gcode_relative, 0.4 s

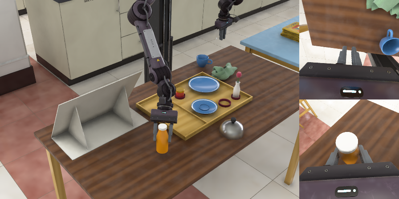R 405 -738 96, 35 -66 -66, -88 -47 0, 49. L 206 225 145, 0 8 -100, -23 -97 -8, 12. Base. Camera 1028 -1697 1062, -48 68 -56, 82 58 -1

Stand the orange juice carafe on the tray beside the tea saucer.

T1 G91 G1 X8.9 Y80.9 Z26.1 A0.1 B0.2 C8.2 S39.5
T2 G91 G1 X-0.1 Y0.3 Z-0.1
